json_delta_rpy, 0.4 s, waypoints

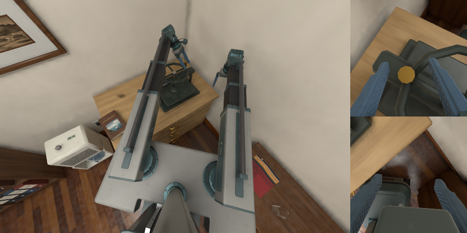R 663 -178 928, 0 0 -100, 0 -100 0, 80. L 774 90 971, -10 -57 -82, -98 18 0, 60. Camera 24 13 1608, 43 10 -90, 21 -98 0

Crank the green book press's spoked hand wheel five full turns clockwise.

{"right": {"position": {"x": 0.2, "y": -0.2, "z": 45.1}}, "left": {"position": {"x": -0.3, "y": 0.4, "z": 46.6}, "rotation": {"roll": -0.2, "pitch": 0.0, "yaw": 0.0}}}
